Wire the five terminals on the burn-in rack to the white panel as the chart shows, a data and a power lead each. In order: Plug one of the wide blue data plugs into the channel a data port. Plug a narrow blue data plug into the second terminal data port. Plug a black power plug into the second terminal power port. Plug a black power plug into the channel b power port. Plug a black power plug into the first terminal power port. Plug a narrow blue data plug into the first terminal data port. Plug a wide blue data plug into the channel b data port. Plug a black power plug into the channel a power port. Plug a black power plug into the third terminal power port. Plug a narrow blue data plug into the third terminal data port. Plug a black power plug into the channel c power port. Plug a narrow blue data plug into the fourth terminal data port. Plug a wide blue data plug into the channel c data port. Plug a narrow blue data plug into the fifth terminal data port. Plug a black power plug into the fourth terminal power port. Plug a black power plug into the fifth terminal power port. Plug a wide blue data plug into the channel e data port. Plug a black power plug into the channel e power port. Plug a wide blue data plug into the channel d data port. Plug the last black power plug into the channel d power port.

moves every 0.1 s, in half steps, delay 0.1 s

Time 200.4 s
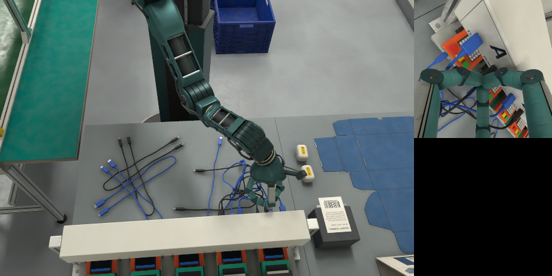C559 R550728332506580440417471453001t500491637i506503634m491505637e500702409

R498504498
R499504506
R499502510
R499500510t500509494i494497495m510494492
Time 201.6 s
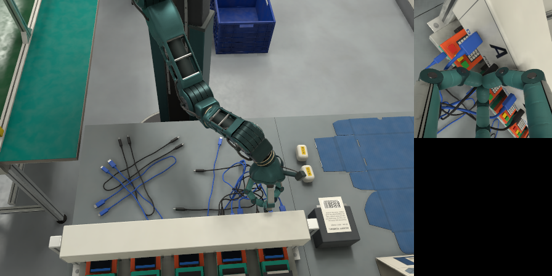C559 R550728333505579440416471454007t500488636i509505634m489506635e499704410

R499476520m490506501
R498468526t500496500m495503501
R497474520m499501501
hold
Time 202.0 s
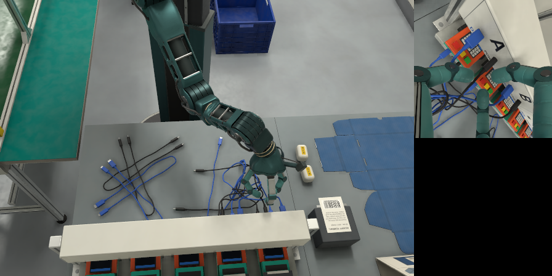C559 R550723337506579439416471454028t500477637i519511636m480511636e500705412

Rt500501500
hold
R500498500
R499486510
R493472523496498499500
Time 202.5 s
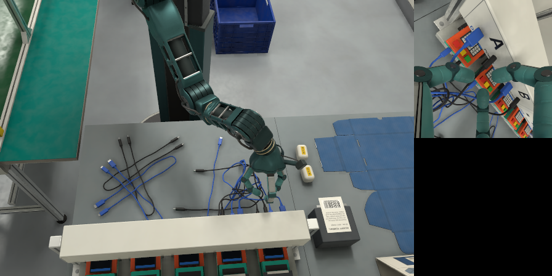C559 R549722338505579439416471454027t500478637i519511636m481511637e500705412

R483472530486492498500
R476482529476486496500
R470492526470482500500
R467496521469480503500
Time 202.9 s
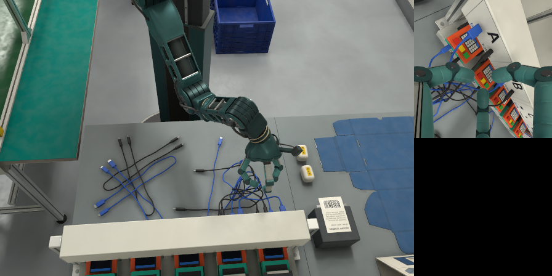C559 R546717343512571431419466452027t500478637i519511636m481511637e495713419

R463500519471480506500
R463504517471478508500
R465506517472478512500
R463506517474478514500
